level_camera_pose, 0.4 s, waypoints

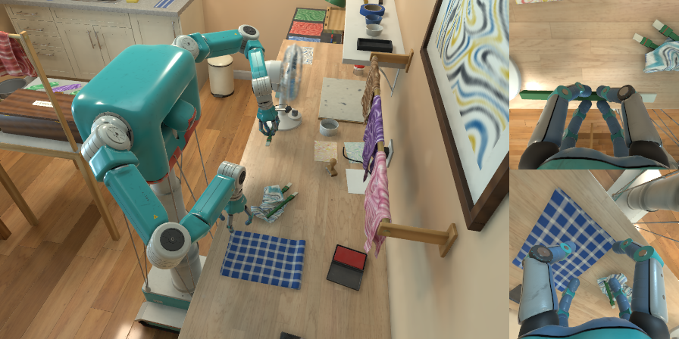R -71 958 766, 1 100 0, 23 0 97, 69, tips 0 -41 123, 41 0 123, 0 41 123, -41 0 123. L 63 924 1204, 18 98 -3, 54 -13 -83, 15, tips 0 14 123, 14 0 122, 0 -14 122, -15 0 122. Base. Camera 2011, 0 69 73, 100 1 0
R482739442501600500523500597069t500500500i500500500m500500500r500500500 L516731551518598497554487417015t500500500i500500500m500500500r500500500 B500500500

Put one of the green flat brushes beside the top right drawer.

R482739442500600500523500597069 L510759549501600500555499416000t500493496i489502494m499512494r510502495
